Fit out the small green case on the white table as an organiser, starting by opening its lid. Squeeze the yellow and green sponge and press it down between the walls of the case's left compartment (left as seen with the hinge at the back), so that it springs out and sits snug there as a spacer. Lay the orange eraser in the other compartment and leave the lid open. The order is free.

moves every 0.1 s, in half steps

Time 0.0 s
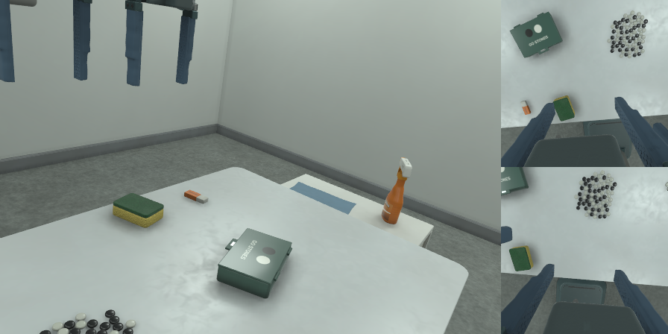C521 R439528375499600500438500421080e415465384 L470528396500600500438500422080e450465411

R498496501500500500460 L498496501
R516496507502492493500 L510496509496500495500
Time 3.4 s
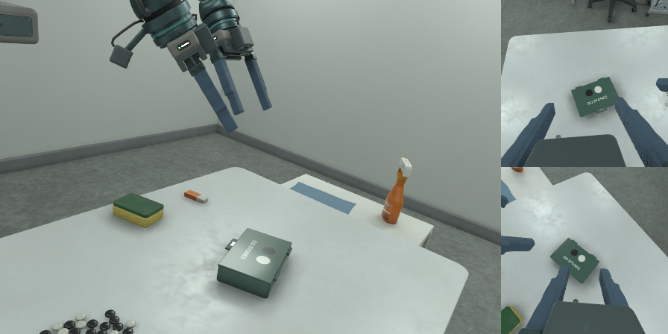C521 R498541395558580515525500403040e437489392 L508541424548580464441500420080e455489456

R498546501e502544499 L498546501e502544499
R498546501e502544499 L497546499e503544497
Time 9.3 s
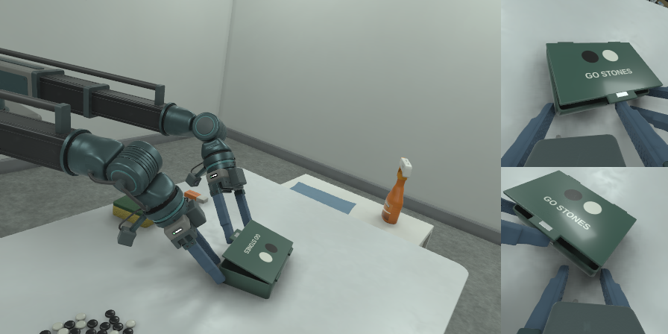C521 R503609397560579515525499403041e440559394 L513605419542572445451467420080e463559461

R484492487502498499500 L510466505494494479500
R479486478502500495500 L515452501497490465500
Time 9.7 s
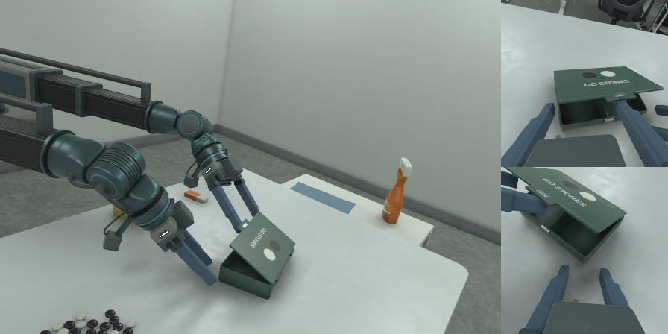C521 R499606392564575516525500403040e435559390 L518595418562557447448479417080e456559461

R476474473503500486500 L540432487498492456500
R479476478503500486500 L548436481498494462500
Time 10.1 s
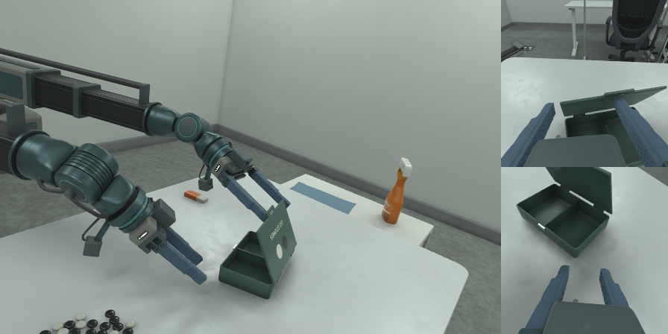C521 R495603388570569518525500403040e427559385 L529584414577539450448493415080e456559456

L560470479502500482500
R497494499 L558480479504500488500
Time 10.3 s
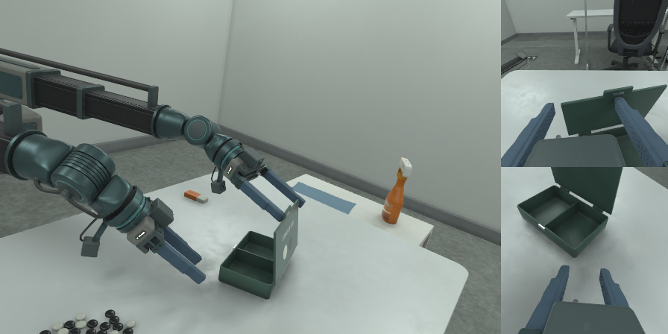C521 R495602388570569518525500403040e426559384 L536581412579535450448497415080e461559453

L552490480504500494500
L545498483506500498500
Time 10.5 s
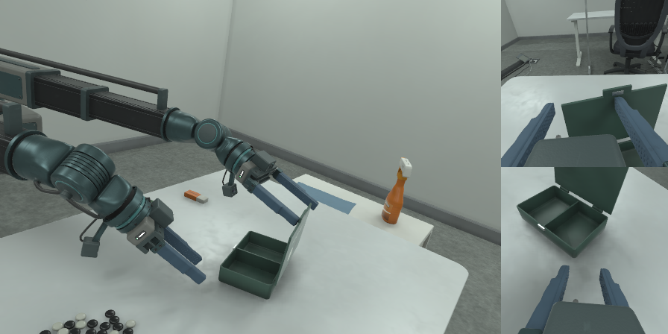C521 R495602388571568518525500403040e426559384 L542581410580534451448499415080e467559451

L535502486504500500500
L526502490503500503500
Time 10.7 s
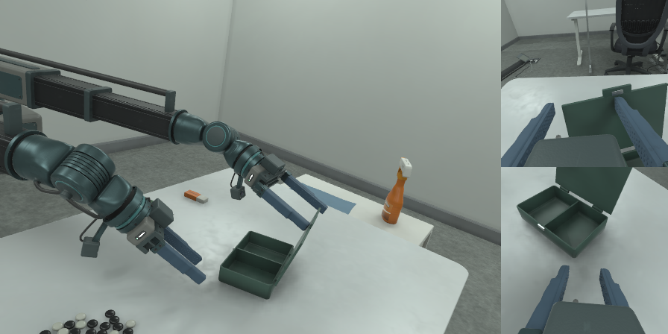C521 R495602388571569518525500403040e426559384 L545582408580536451448500415080e471559449

L513500495
hold
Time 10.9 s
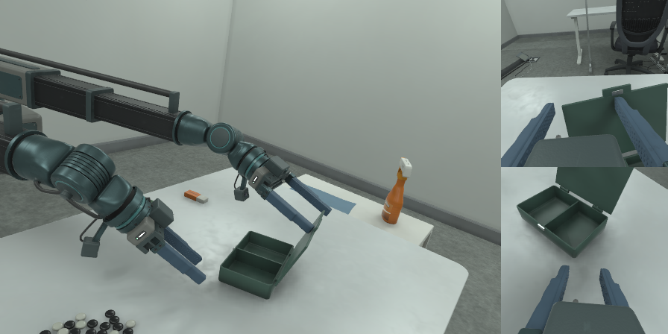C521 R495602388571569518525500403040e426559384 L547582408579536451447500415080e473559448

hold
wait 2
R498492501 L498492501
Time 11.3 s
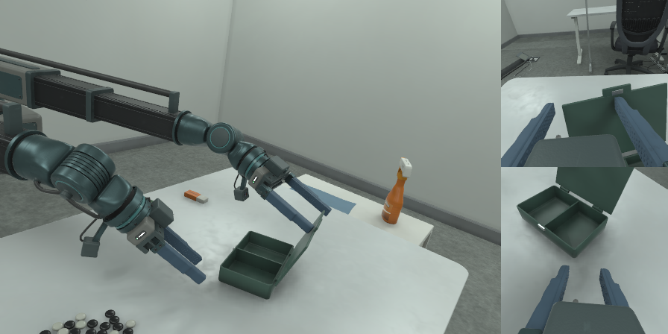C521 R495602388571569518525500403040e426559384 L547582408579536451448500415080e473559448

R498480501e501486497 L498480501e502486499
R498464501e501470497 L498464501e500470500
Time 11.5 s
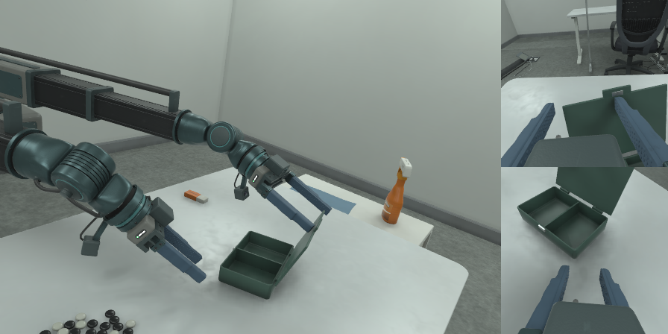C521 R495601388571568518525500403040e426558384 L547581408579537451448500415080e473558448

R497450499e499460498 L497448499e500460500
R497440499e497456497 L497440499e498456501
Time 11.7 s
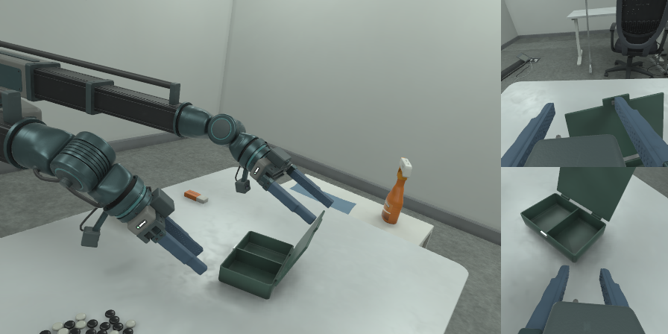C521 R495596388571568518525500403040e426553384 L547576408579536451448500415080e473553448

R497438499e495456498 L497440499e498456501
R498442501e497456499 L498442501e498456501
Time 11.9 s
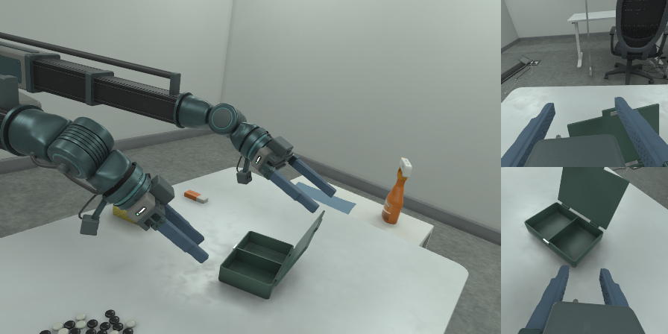C521 R495591388572567518525500403040e425548384 L547571408580535451448500415080e473548448

R498444501e499456498 L498444501e500456500
R498446501e501456497 L498446501e500456500
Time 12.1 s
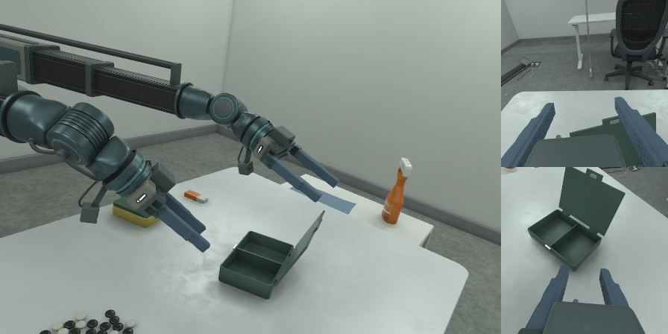C521 R495586388572567518525500403040e425543384 L547565408580535451448500415080e473543448

R498450501e504456499 L498450501e502456499
R498460501e508458499 L498460501e503458497
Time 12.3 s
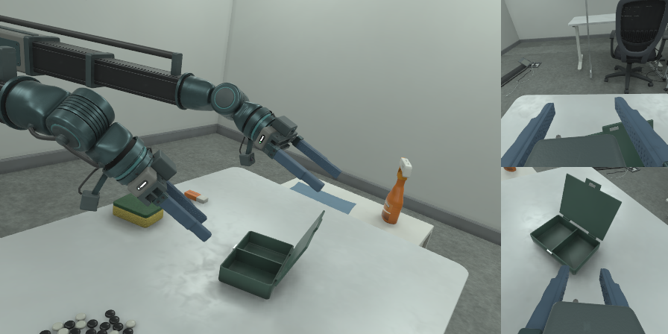C521 R495581388571568518525500403040e426538384 L547561408580535451448500415080e473538448

R498476501
L497492499
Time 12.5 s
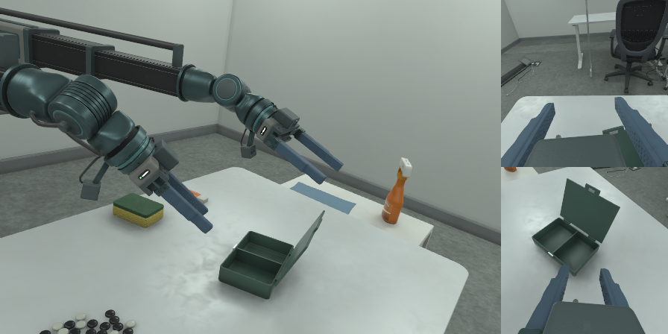C521 R495578388571568518525500403040e426535384 L547558408579537451448500415080e473535448

hold
hold
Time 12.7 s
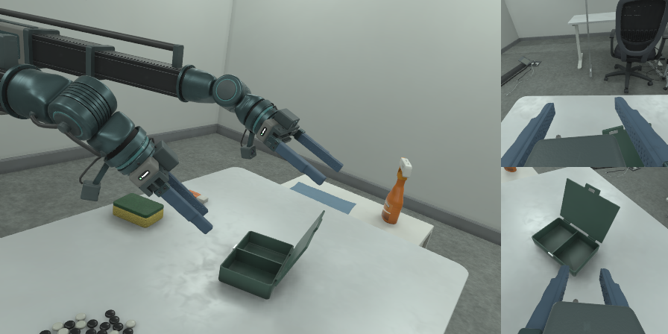C521 R495579388571568518525500403040e426535384 L547559408579536451448500415080e473535448

hold
L466518513504500511500
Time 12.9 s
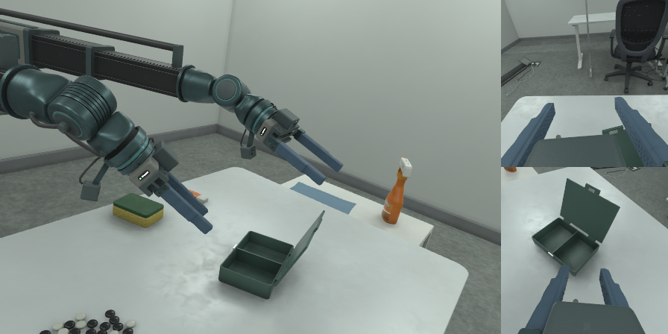C521 R495578388571568518525500403040e426535384 L546559408579537451448500415080e473535448

L430544525511500522500
L404560533516498530500
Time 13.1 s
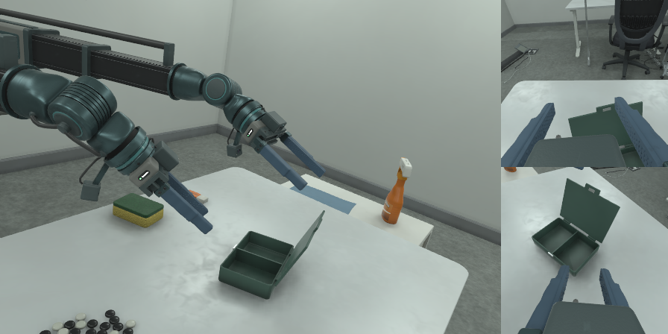C521 R495578388571568518525500403040e426535384 L537565411575547453448499415080e468535449

L389572539521498537500
L381574542522498539500
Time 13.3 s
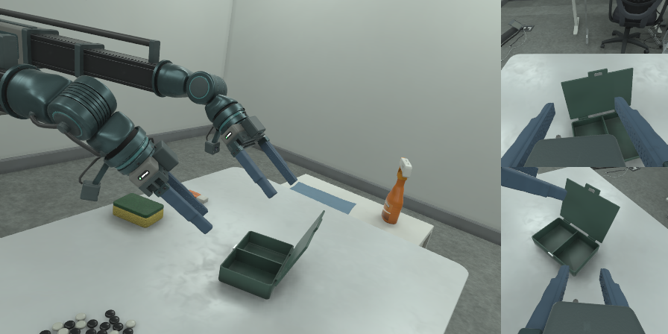C521 R495578388571568518525500403040e426535384 L525574416568561458449498414080e461535451

L381570542520496541500
L381564542520496541500
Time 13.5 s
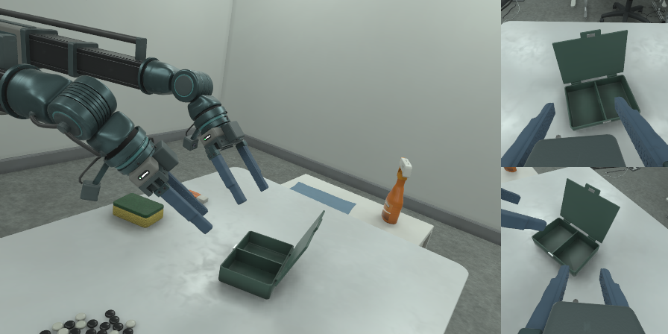C521 R495578388571568518525500403040e426535384 L512581420558573464450497413080e453535452

L381558542522498541500
L382552544522498541500
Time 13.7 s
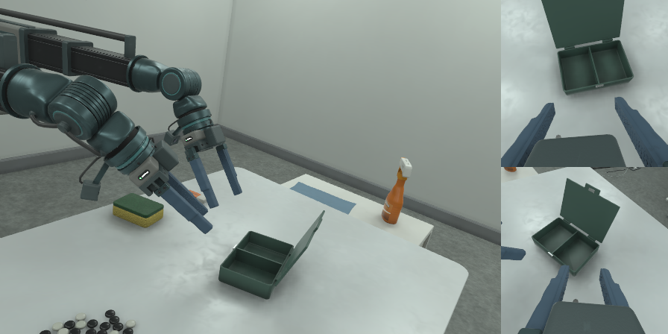C521 R495578388571568518525500403040e426535384 L499588425547584471452497413080e448535453

L381546542522496541500
L383540541523496538500
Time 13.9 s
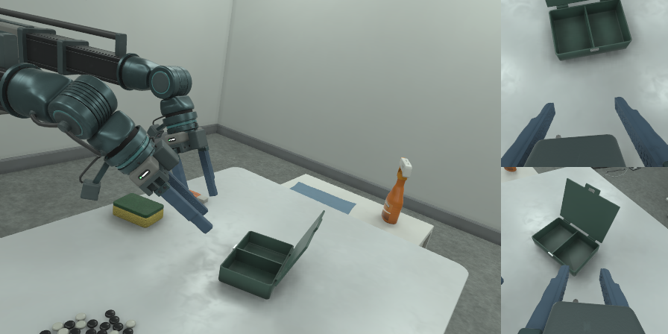C521 R495578388571569518525500403040e426535384 L486593430534592479453497412080e443535454

L380532540523496538500
L381524542522496539500
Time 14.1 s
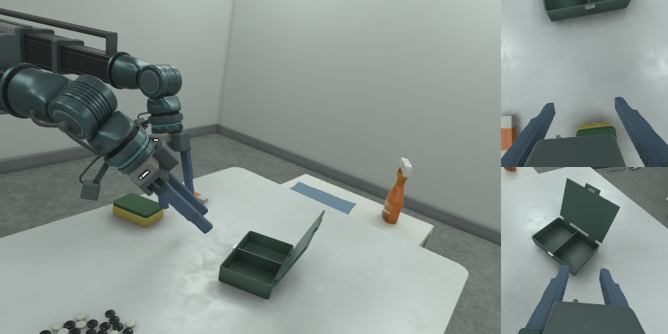C521 R495578388571569518525500403040e426535384 L473596434521597488455498410080e438535453

L387516540522496539500
L407508532519498531500
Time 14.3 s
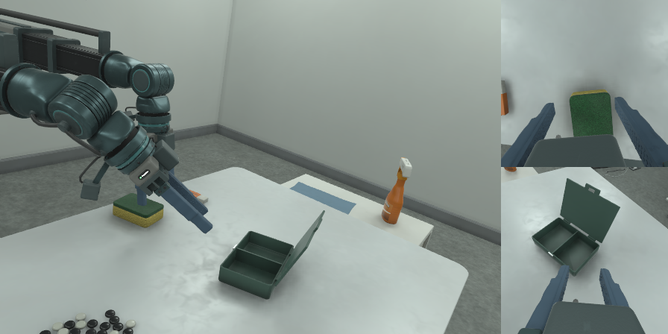C521 R495578388571569518525500403040e426535384 L462598439508600495457499410080e434535453

L433502522513498523500
L464498512507498512500
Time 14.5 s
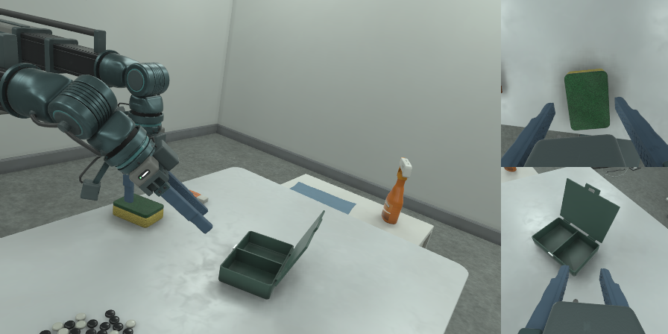C521 R495578388571569518525500403040e426535384 L456598441501600500458500409080e432535453

L488498502
hold
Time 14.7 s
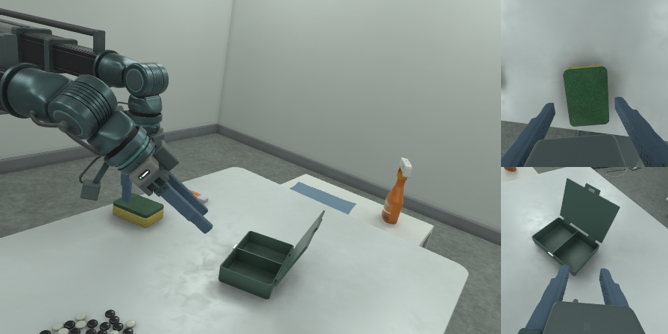C521 R495578388571569518525500403040e426535384 L455598441500600500458500409080e432535452

hold
R498498501
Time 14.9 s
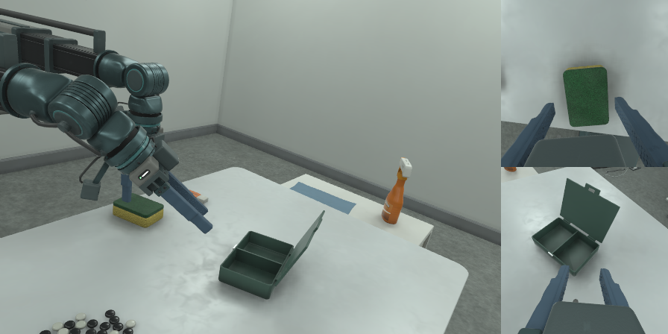C521 R495578388571569518525500403040e426535384 L455598441500600500458500409080e432535452

R498508501e501512497 L498508501e502512499
R498522501e501528497 L498524501e502528499
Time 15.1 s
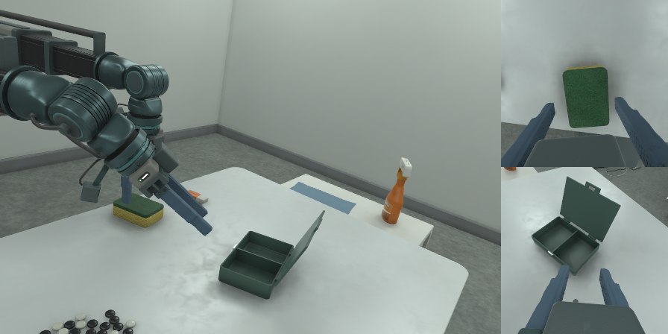C521 R495580388570569518525500403040e426536384 L455600441500600500458500409080e432536452

R500534500e501538497 L498536501e502538499
R499536498e501540497 L500538500e504540499
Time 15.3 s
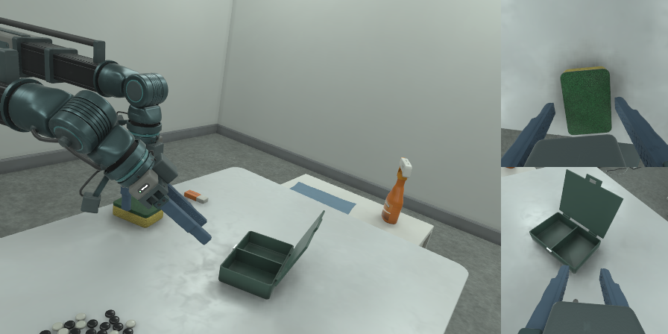C521 R495584388571568518525500403040e426540384 L455604441500600500458500409080e432540452

R497528499e501532497 L500528500e504532499
hold
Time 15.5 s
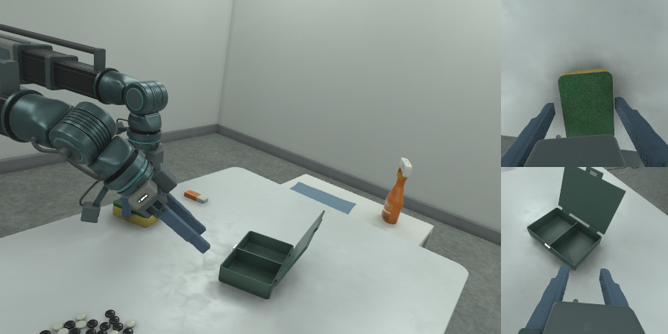C521 R495588388571568518525500403040e426544384 L455607441500600500458500409080e432544452

hold
hold
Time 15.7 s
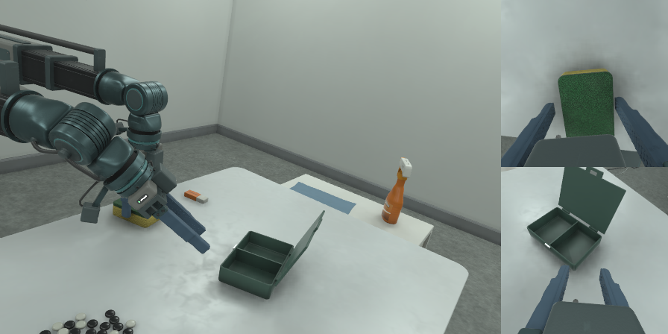C521 R495587388571568518525500403040e426544384 L455607441500600500458500409080e432544452

L498496501500500500460
L498498501500500500460
L498498501500500500460
hold
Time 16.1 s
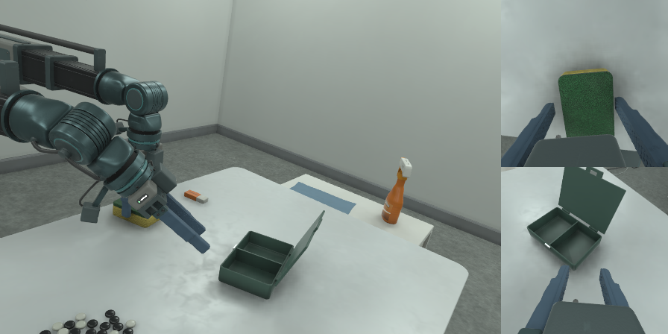C521 R495587388571569518525500403040e426544384 L455607441500600500458500409080e432544452

hold
L497498499500500500468
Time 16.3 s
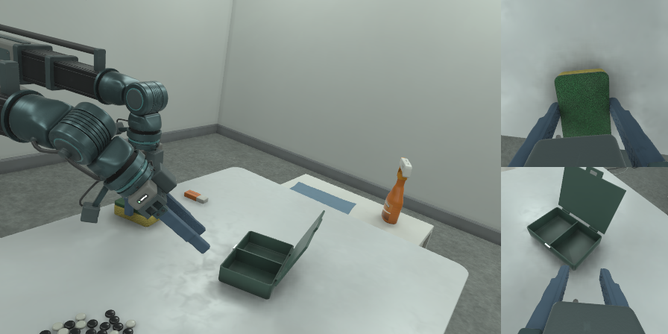C521 R495587388571569518525500403040e426544384 L455607441500600500458500409058e432544452

hold
L498498501
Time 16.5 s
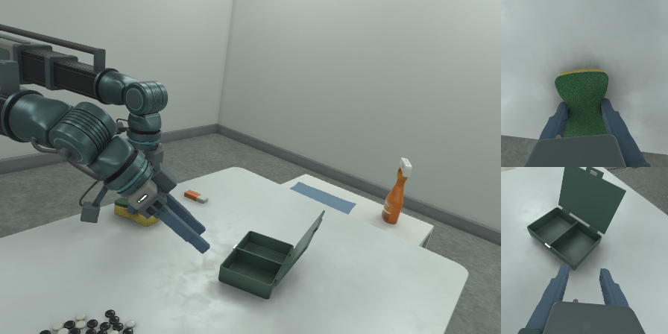C521 R495587388571569518525500403040e426544384 L455607441500600500458500409042e432544452

hold
hold
L498496501
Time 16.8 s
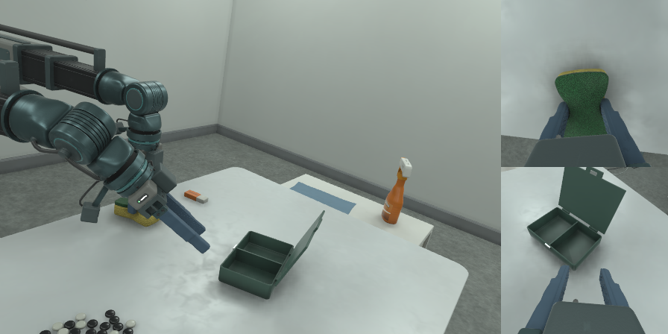C521 R495587388571569518525500403040e426544384 L455607441500600500458500409042e432544452

R498486501e502490499 L498486501e502490499
R498468501e502474499 L498470501e502474499
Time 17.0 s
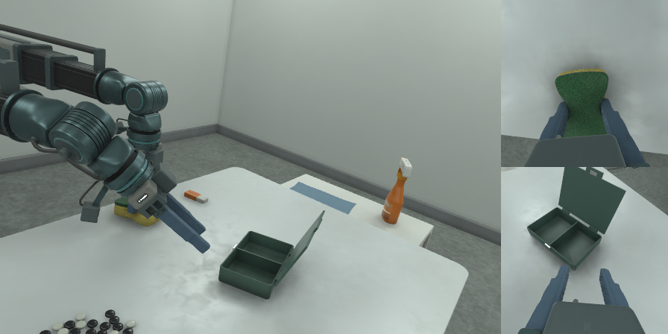C521 R495587388571569518525500403040e426543384 L455606441500600500458500409041e432543452

R498454501e499460498 L498454501e502460499
R498448501e499456498 L498448501e502456499
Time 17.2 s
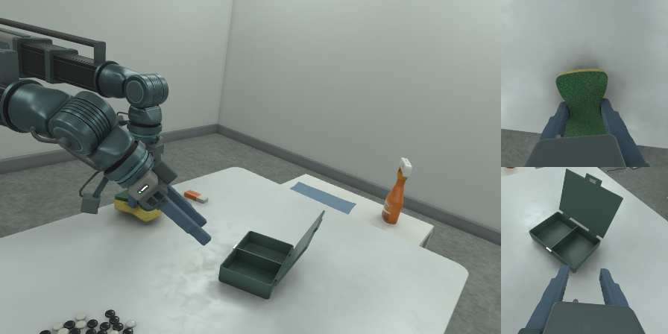C521 R495582388571568518525500403040e426539384 L455602441500600500458500409041e432539452

R498452501e502456499 L497452499e502456499
R498466501e502470499 L497466499e501470497
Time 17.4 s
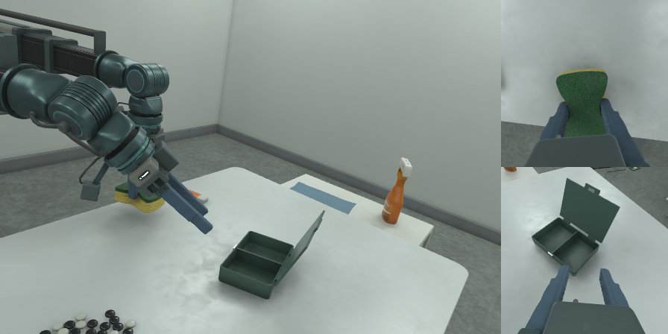C521 R495577388571568518525500403040e426534384 L455597441500600500458500409041e432534452

hold
hold
